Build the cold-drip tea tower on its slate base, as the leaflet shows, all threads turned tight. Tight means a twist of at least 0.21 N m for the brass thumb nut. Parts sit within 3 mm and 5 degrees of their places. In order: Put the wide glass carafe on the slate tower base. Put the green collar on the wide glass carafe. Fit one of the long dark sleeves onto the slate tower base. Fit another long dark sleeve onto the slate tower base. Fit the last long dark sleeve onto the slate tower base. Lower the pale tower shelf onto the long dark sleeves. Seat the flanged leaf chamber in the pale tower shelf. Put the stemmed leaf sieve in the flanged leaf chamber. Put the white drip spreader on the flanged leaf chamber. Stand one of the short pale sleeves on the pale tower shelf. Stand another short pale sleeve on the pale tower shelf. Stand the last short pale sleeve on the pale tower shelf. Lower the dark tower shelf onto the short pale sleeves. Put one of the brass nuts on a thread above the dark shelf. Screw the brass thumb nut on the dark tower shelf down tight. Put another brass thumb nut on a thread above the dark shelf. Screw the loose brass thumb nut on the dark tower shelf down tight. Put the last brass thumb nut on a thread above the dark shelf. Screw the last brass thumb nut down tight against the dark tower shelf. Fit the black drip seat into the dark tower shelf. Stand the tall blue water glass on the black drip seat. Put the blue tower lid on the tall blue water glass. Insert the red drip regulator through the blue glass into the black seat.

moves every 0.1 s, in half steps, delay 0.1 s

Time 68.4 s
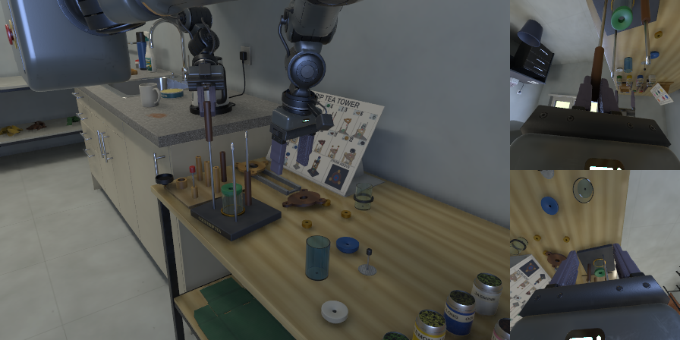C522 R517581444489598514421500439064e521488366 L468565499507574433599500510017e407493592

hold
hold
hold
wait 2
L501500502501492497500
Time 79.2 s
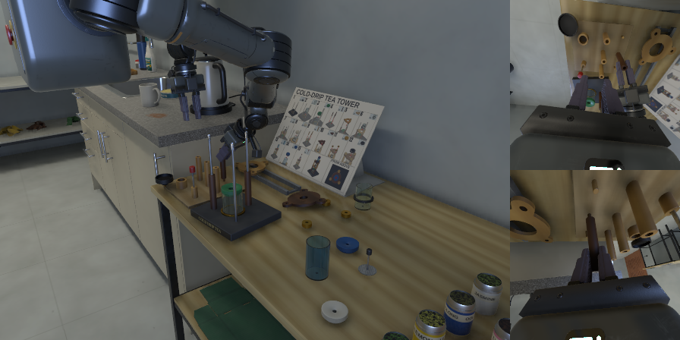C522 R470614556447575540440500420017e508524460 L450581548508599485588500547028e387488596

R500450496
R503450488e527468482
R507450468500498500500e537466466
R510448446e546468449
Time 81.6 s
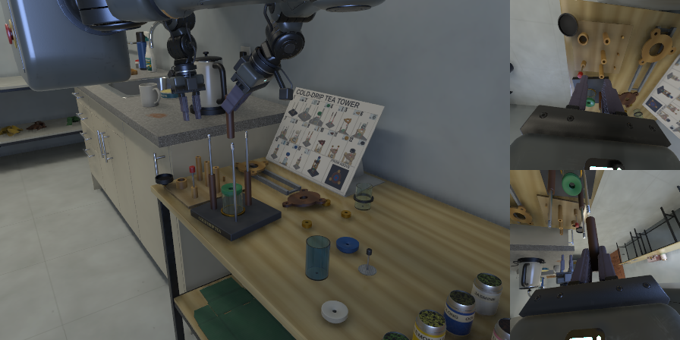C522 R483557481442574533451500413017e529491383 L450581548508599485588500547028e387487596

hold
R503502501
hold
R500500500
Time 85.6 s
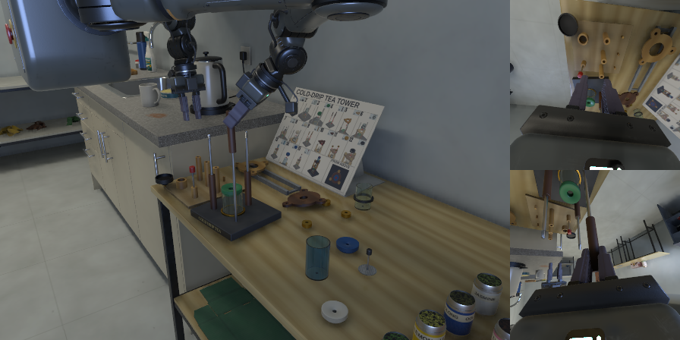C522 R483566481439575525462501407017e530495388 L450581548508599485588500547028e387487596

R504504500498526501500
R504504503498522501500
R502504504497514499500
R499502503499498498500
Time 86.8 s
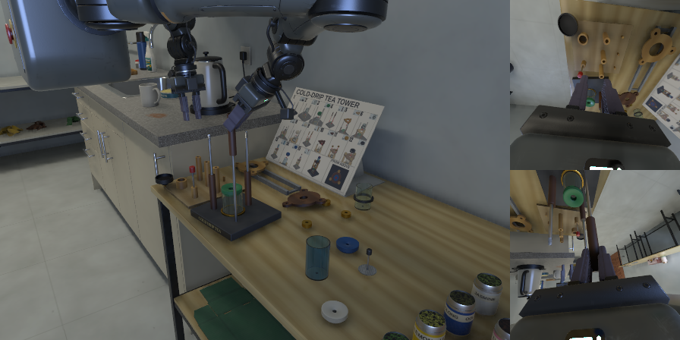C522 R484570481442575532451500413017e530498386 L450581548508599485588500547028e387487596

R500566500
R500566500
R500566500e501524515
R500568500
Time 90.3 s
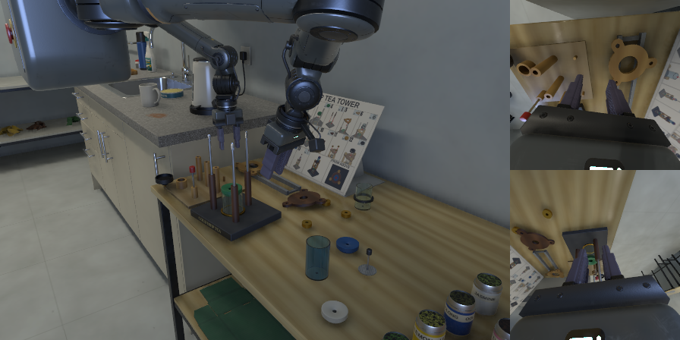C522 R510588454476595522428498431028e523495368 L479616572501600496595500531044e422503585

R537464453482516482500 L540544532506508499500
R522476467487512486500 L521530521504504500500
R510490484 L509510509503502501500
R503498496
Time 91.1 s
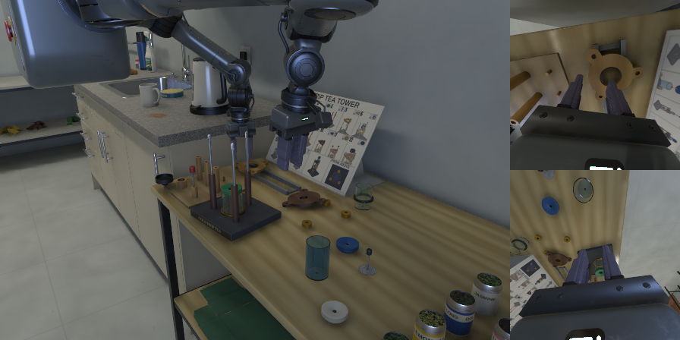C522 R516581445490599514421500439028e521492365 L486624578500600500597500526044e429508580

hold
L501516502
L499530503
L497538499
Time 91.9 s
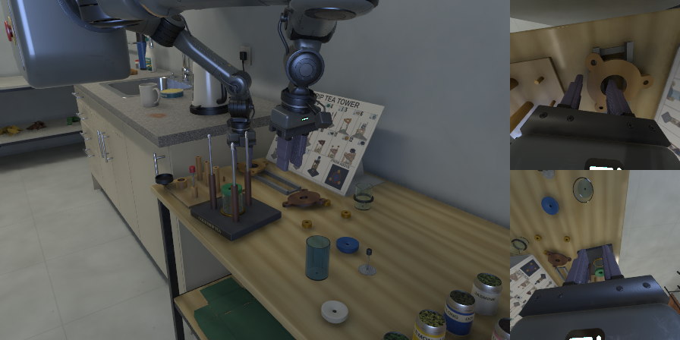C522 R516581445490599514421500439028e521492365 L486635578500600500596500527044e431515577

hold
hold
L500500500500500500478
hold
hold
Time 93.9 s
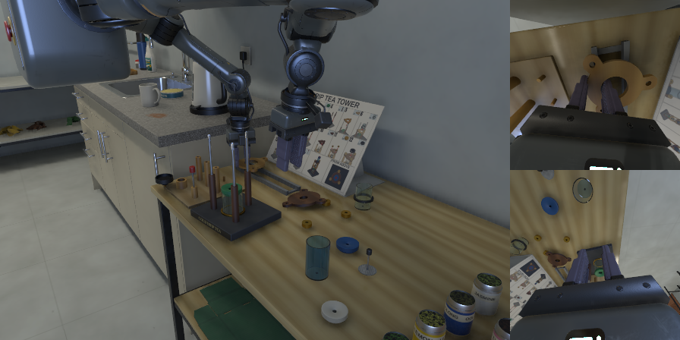C522 R516581445490599514421500439028e521492365 L486628578500600500596500527028e428509580

L501412502e484438521
L500412500e485444519
L501414497e483450515
L499416494e485450514
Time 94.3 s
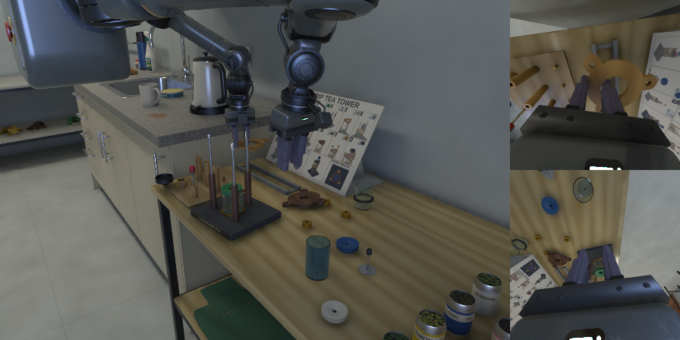C522 R516581445490599514421500439028e521492365 L486611578500600500596499527028e425499584

L498416483
L497420470
L493426453
L489434436498498501500
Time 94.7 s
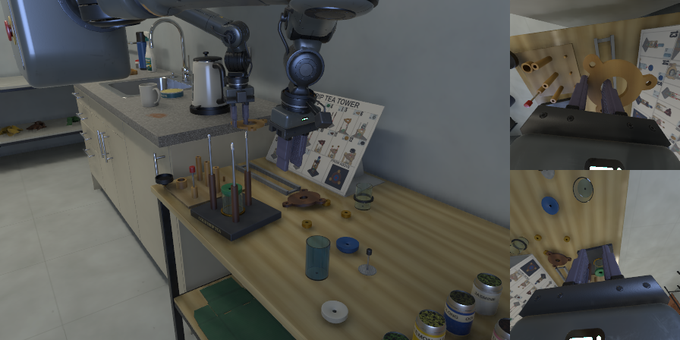C522 R516581445490599514421500439028e521492365 L486593575500600500596499527028e421489586

L488446419
L487458409499496503500e516474488
L486468402
L487472400500498500500
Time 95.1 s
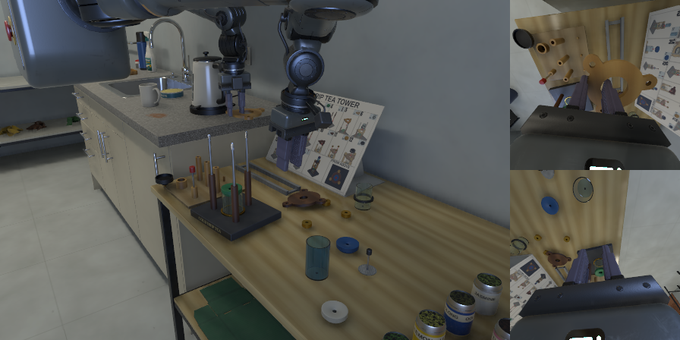C522 R516581445490599514421500439028e521492365 L483580555500600500596500529028e423482584

L484474399500498500500e533472475
L484474399498496501500e538464468
L485474401498496501500e541474465
L485474401e543470459
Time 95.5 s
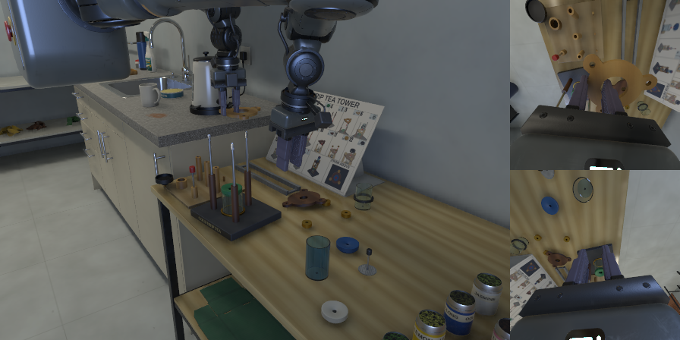C522 R516581445490599514421500439028e521492365 L480574535500600500595500531028e429477580

L485474401500498500500e545462451
L485474401500496500500e547470446
L485476401498496501500e545484447
L486480402e545492445
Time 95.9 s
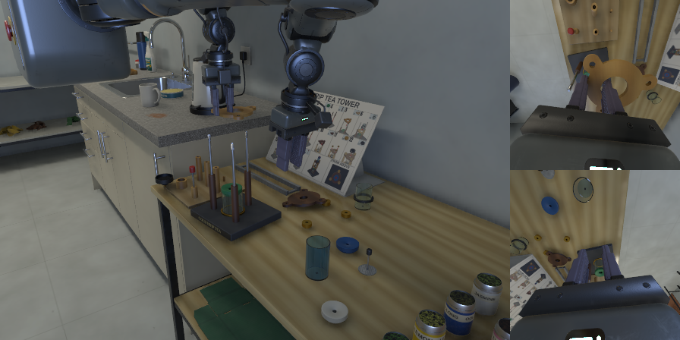C522 R516581445490599514421500439028e521492365 L476568511500600500594500534028e441470566

L488498415498498501500e544504448
L489518432
L493534459500498500500
L498542481
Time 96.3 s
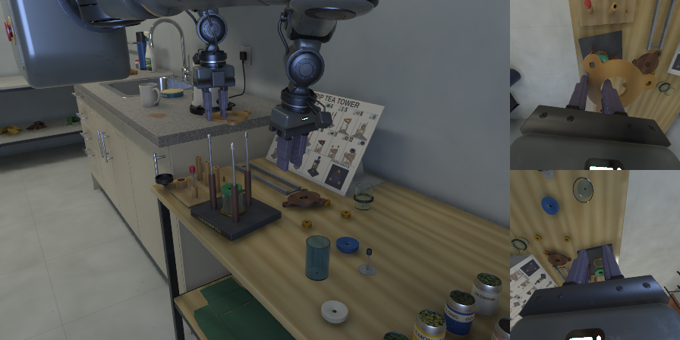C522 R516581445490599514421500439028e521492365 L474568495499600500594501535028e449471558

L500532496
L500516500
L501508502
L501508502
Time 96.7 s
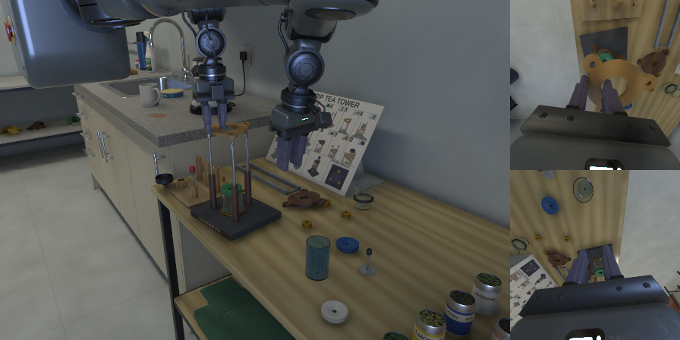C522 R516581445490599514421500439028e521492365 L473575492499600500594501535028e452476556

L500506500
hold
hold
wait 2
L500502500500502500500
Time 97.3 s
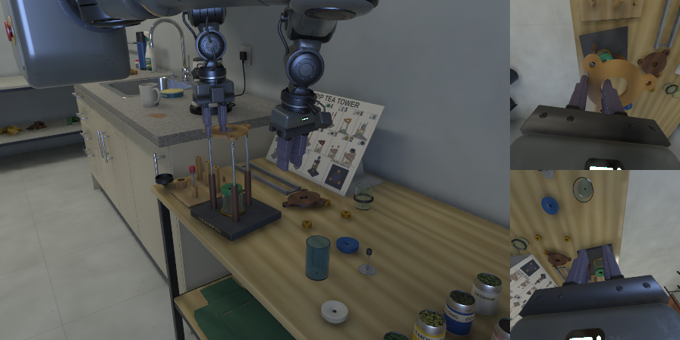C522 R516581445490599514421500439028e521492365 L473576492499600500594501535028e452476555

L500506500499506498500
L500508500
L500510500500502500500
L502510499
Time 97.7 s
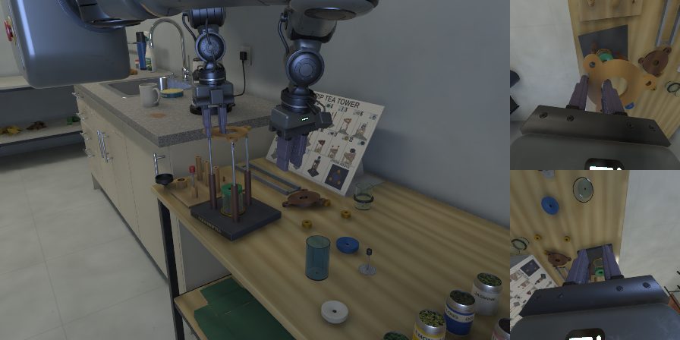C522 R516581445490599514421500439028e521492365 L473578492500600500595500533028e452477556

L502510499
L500510500
L498510501
L500510500
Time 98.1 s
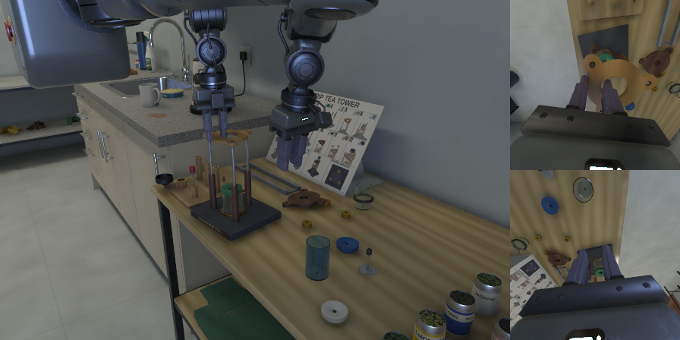C522 R516581445490599514421500439028e521492365 L473580492500600500595500533028e452479555

L500510500
L500510500
L500508500
L500508500
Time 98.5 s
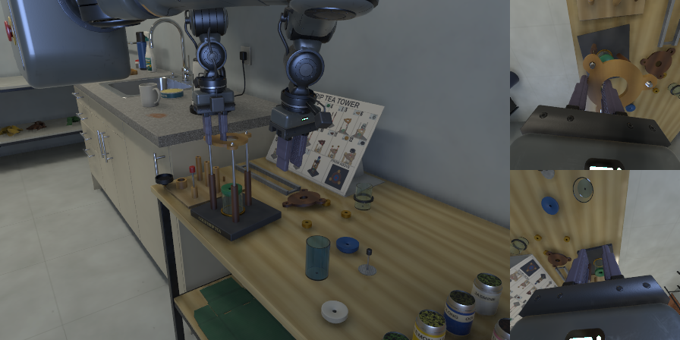C522 R516581445490599514421500439028e521492365 L473582492500600500595500533028e453480555

L500510500
L500508500
hold
hold
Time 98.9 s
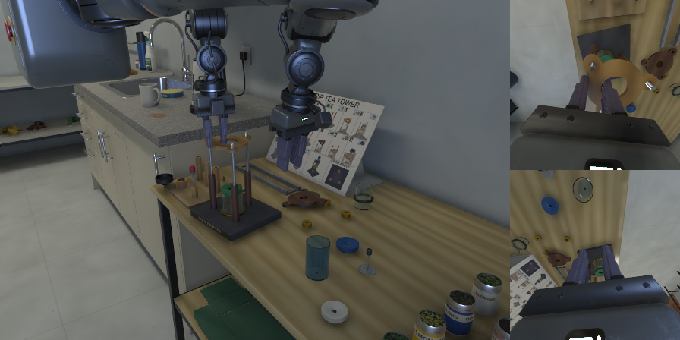C522 R516581445490599514421500439028e521492365 L473584492500600500595500533028e453482555

hold
L500518500
L500536500e506518495
L500544500e508522489
L500544500502500499500
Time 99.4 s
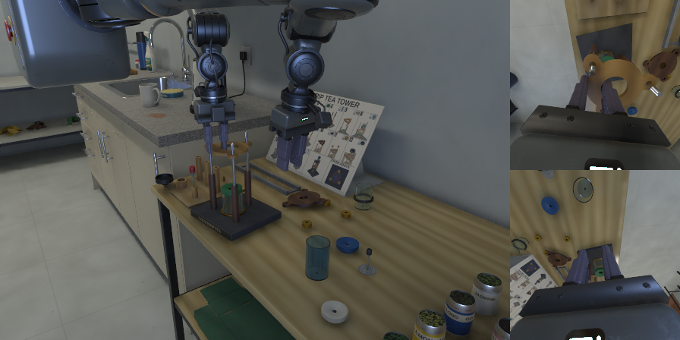C522 R516581445490599514421500439028e521492365 L473590492500600500595500533028e454485554

L500546500
L500546500
L500544500
L500542500
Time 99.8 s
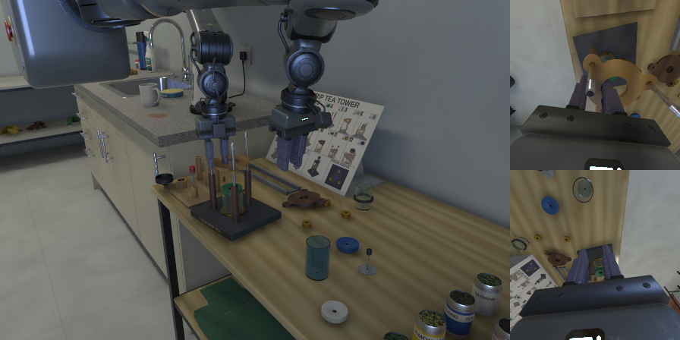C522 R516581445490599514421500439028e521492365 L473599492500600500595500533028e456490552

L500534500
L500526500
L501518502
L500512500
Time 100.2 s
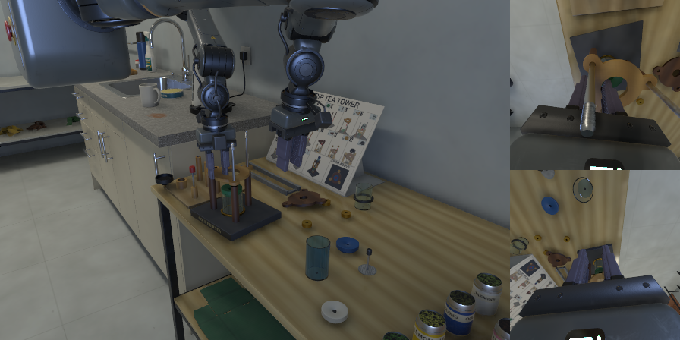C522 R516581445490599514421500439028e521492365 L473607492500600500595500533028e456497551

L500506500
L500502500
hold
hold
L500500500
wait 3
L500500500500500500510
hold
hold
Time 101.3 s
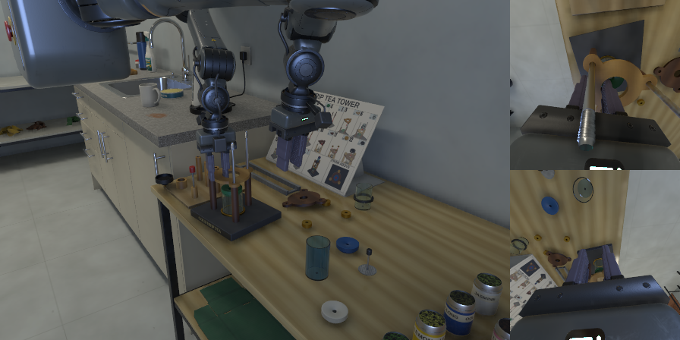C522 R516581445490599514421500439028e521492365 L473607492500600500595500533028e456497551

hold
L500492500
L500470500
L500446500
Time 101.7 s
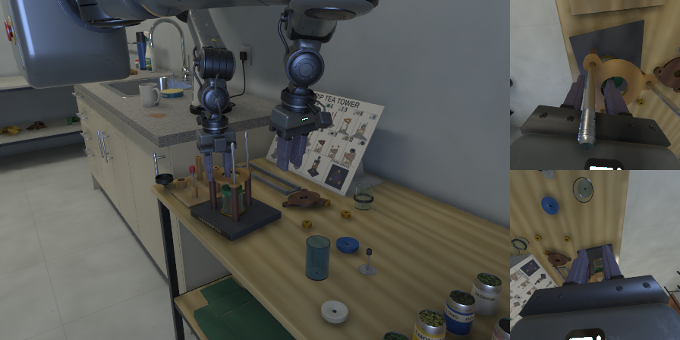C522 R516581445490599514421500439028e521492365 L473606492500600500595500533038e456495552

L500426500
L500416500
L500414500e490438507
L499416503e486438509
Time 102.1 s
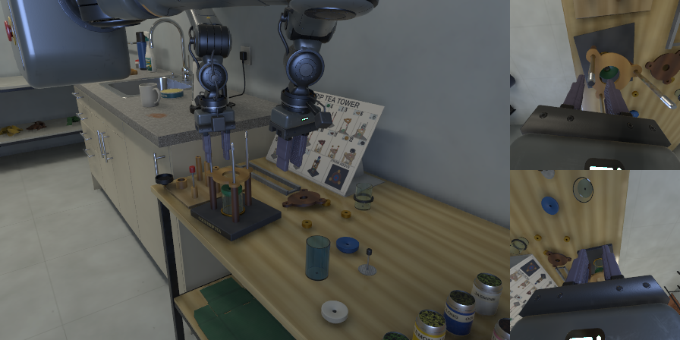C522 R516581445490599514421500439028e521492365 L473589492500600500595500533038e454484554

L494418512e479444517
L489424528e467450534
L482438549497496499500e449458556
L471460569495494498500
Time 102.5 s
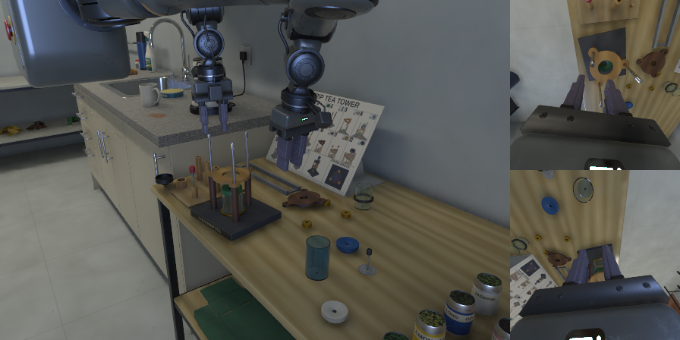C522 R516581445490599514421500439028e521492365 L472572496501600500594499533038e446472562

L464488582492492497500
L463512589490492498500
L463524589492492497500
L463528589492494497500e398522569
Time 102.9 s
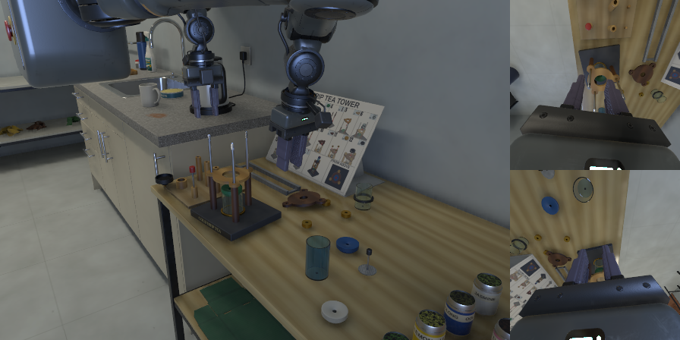C522 R516581445490599514421500439028e521492365 L465569512503600494593500538038e432473577

L463530589492494497500e392522561
L463530589494492496500
L463530589494492496500
L467528583494494496500
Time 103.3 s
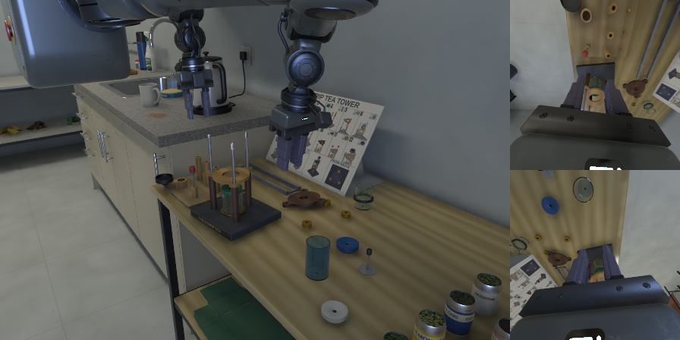C522 R516581445490599514421500439028e521492365 L456577534506599488590500543038e401481593

L472522567495496498500
L480516545497496499500
L493508521
L498502505
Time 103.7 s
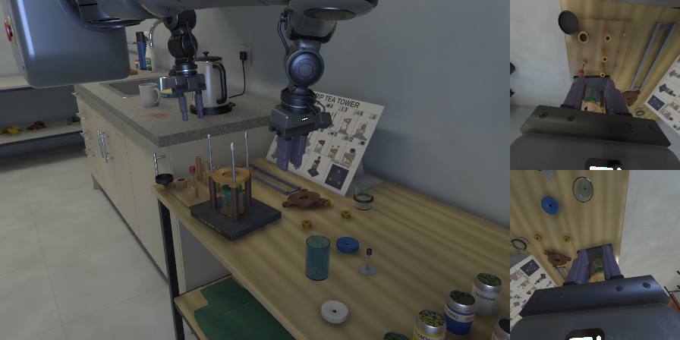C522 R516581445490599514421500439028e521492365 L450581547508599485588500547038e388485596

hold
hold
hold
B503499500
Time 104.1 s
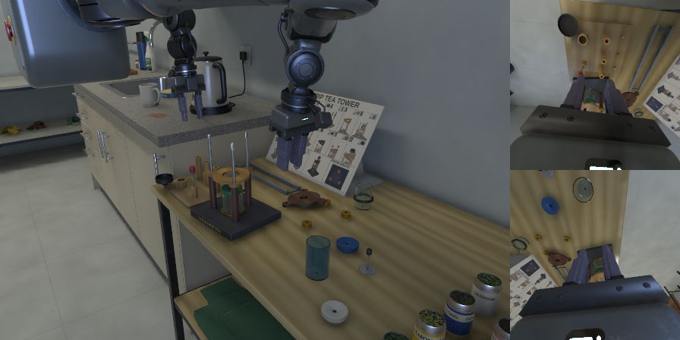C522 R516581445490599514421500439028e521492365 L450581548508599485589500547038e388485596

B513497500
B527493500
B535491500
B532492500
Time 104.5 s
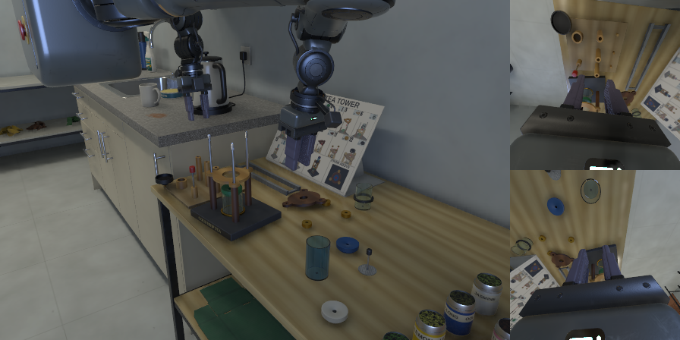C522 R526581448490599514421500439028e531492368 L460581551508599485588499547038e398485599

B519495500
hold
hold
hold
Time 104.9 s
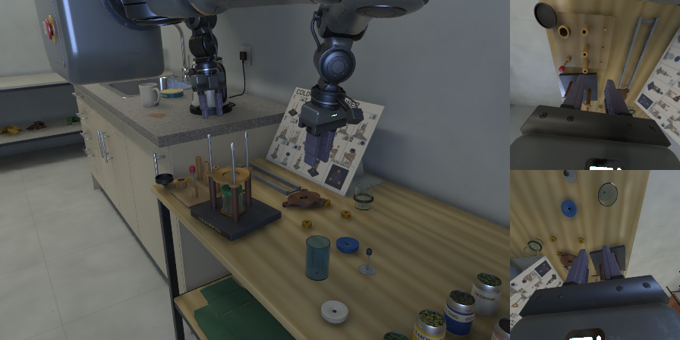C522 R531581449490599514421500439028e536492370 L465581552508599485589500547038e403485600

hold
hold
hold
R513510518499500498540
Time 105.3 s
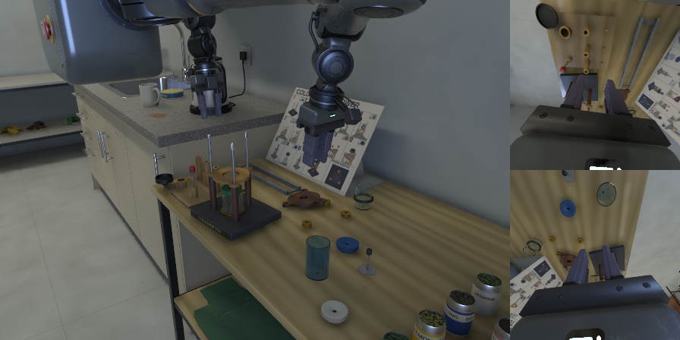C522 R531581449490599514421500439028e536492370 L465581552508599485589500547038e402485600

R530520539497498499540
R545530556496496497540
R555538567496498495540
R557540572496498495533
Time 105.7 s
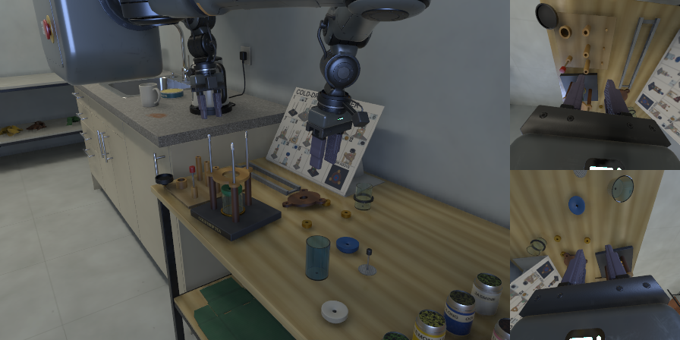C522 R538586459491599511422500438045e540493379 L465581552508599485588500547038e402485600

R558540574496496495500e527510596
R558540574496496495500e521510599
R560540573496498495500e512514599
R558538574496498495500
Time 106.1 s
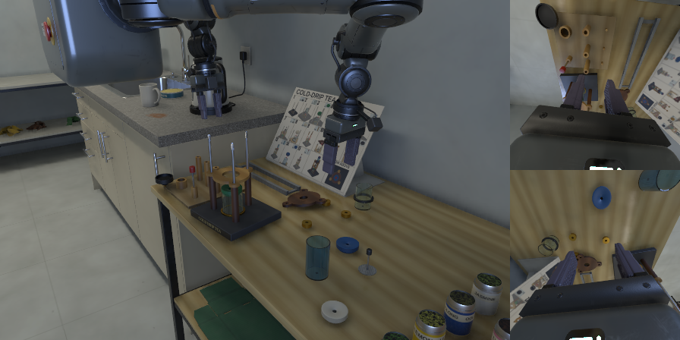C522 R551595475493600507423500436070e546496401 L465581552508599485588500547038e402485600

R558540574495496494500
R557542572495496494500
R559540571496496495500
R559540571496498495500
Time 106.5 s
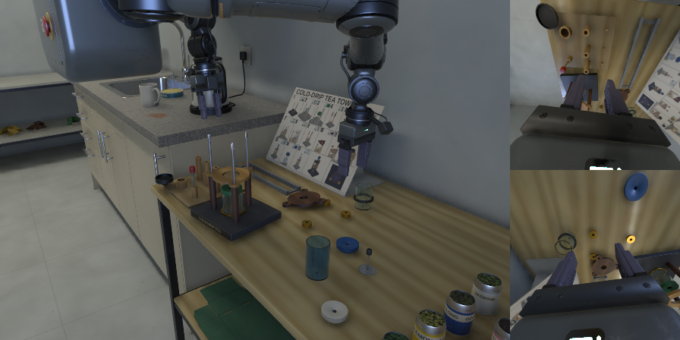C522 R564604491496600503425499434070e546501424 L465581552508599485589500547038e403484600

R556538569497498495500
R546532558497498495500
R537526544496498495500e447530597
R523514524498498496500e468520558
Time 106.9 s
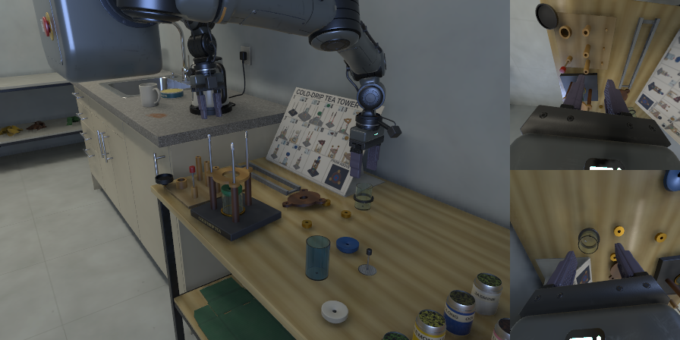C522 R576612506499600500426499432070e534510454 L465581552508599485589500547038e403485600

R509502509
hold
hold
hold
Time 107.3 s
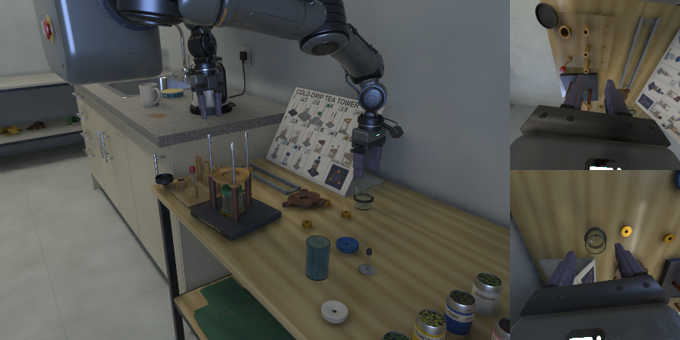C522 R577613507500600500427500432070e533511456 L465581552508599485589500547038e402485600

hold
hold
R500518500
R498536501
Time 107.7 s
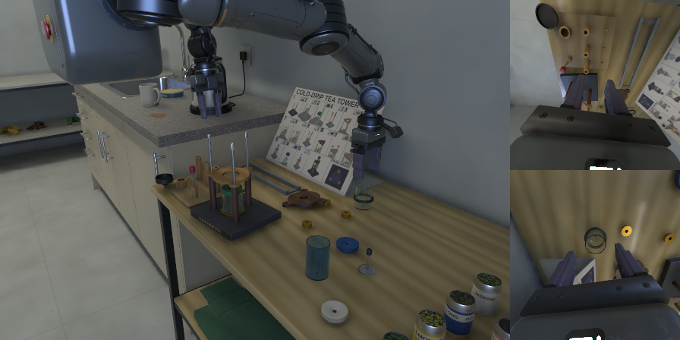C522 R577613507500600500427500432070e533511456 L465581552508599485589500547038e402485600

R496546500
R499546498
R500544500
R501536502
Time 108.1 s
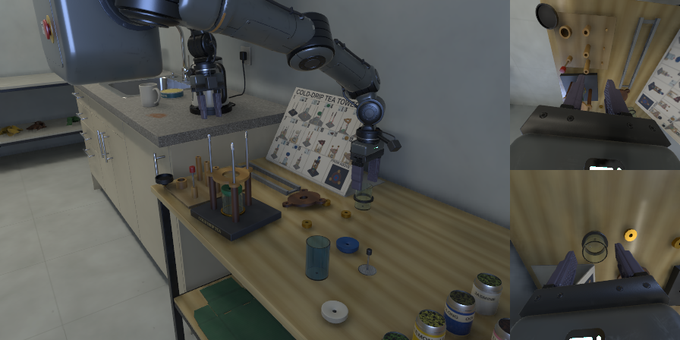C522 R576624507500600500427500432070e525522463 L465581552508599485589500547038e402485600

R501520502
hold
R502500499
R500500500500500500471
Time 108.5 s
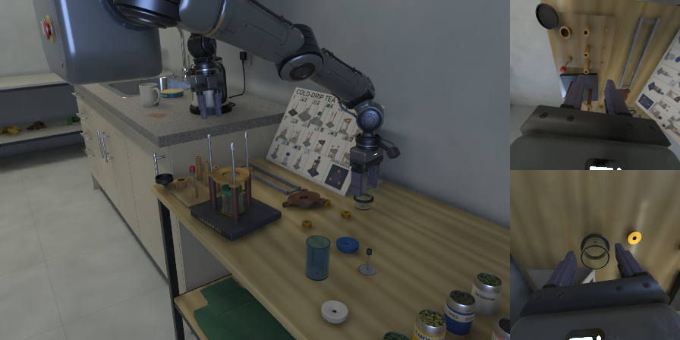C522 R576627507500600500427500432070e522525465 L465581552508599485589500547038e402485600

hold
hold
hold
hold
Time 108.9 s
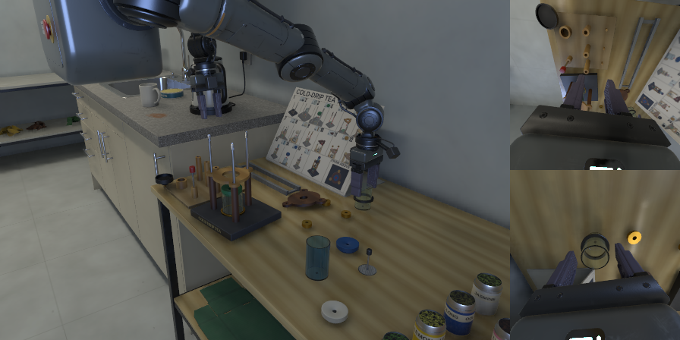C522 R576627507500600500427500432061e522525465 L465581552508599485589500547038e402485600

hold
hold
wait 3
R498480496e531472481
R492456493498500501500e560442455
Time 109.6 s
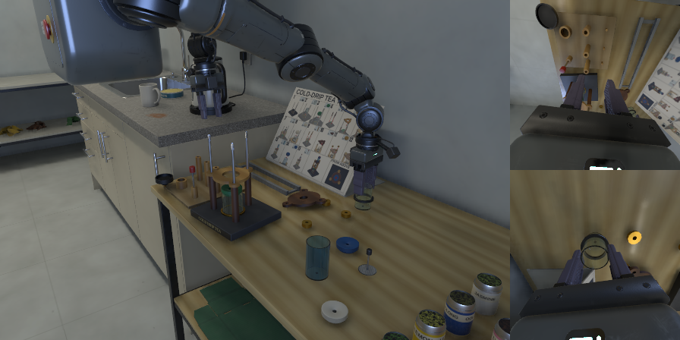C522 R576626507500600500427500432046e524522463 L465581552508599485589500547038e402485600

R482446486e574434428
R466452481
R457456476
R444454467501502502500
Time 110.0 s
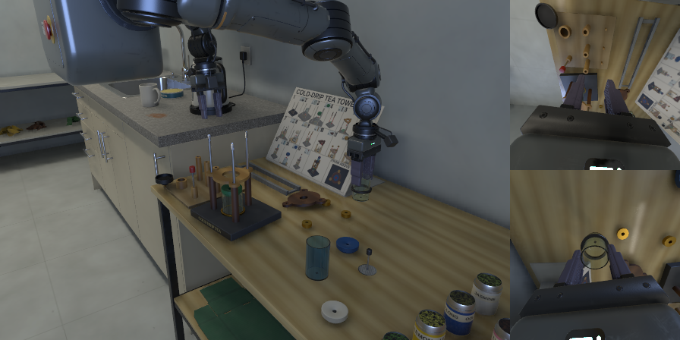C522 R571616504501600499427500432046e538510447 L465581552508599485589500547038e402485600

R432448460
R424446453
R421446452e521462423
R420446454
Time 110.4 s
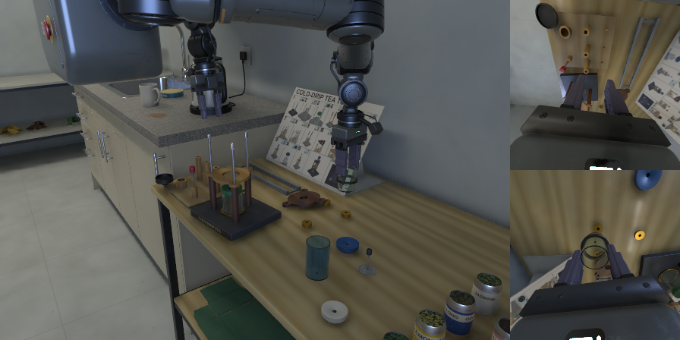C522 R557604495501600500426501433046e545502428 L465581552508599485589500547038e402485600

R419446457
R418444464e506464462
R415444472499502503500e504450480 Le502498499
R413444480e499436498
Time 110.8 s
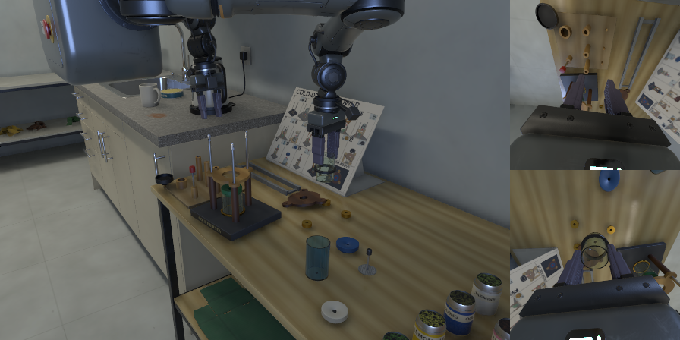C522 R542593487501600500426501433046e547496419 L465581552508599485589500547038e402485600

R412444487e495434513
R410442497e493436526
R410444506e485436543
R409444515e480434554
